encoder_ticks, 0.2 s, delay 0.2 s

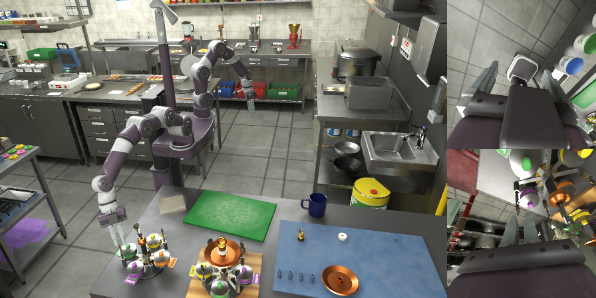R joints 100 52 19 52 28 45 -71, 28 -787 177, 28 -32 -90, 74 67 -1, 16. L joints 46 -1 36 107 20 36 -42, 317 386 234, 19 -10 -98, 32 -93 16, 94. Torso joints 823. Base. Camera 664 -1504 1041, -24 83 -50, 97 25 -5
3187,2636,2260,2639,2369,2556,1245,16,2570,2040,2453,3270,2281,2461,1565,94,823,0,0,2048

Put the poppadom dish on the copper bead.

3115,2483,2293,2763,2337,2526,1343,16,2569,2039,2453,3271,2281,2460,1566,94,823,0,0,2048
